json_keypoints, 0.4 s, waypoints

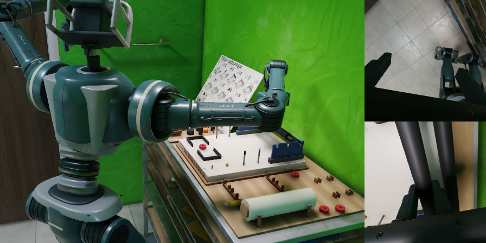R 499 -423 132, 0 0 -100, 76 -65 0, 25. L 356 412 328, 0 0 -100, 0 -100 0, 110. Base. Camera -768 -771 640, 80 46 -37, 51 -86 3
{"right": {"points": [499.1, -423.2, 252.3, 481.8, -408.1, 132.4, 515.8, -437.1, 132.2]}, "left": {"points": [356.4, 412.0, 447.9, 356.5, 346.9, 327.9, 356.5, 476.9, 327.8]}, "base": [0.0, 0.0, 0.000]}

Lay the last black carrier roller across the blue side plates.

{"right": {"points": [498.1, -423.2, 246.7, 485.1, -411.7, 126.7, 510.7, -433.6, 126.6]}, "left": {"points": [356.3, 412.1, 447.8, 356.4, 347.0, 327.8, 356.4, 477.0, 327.8]}}
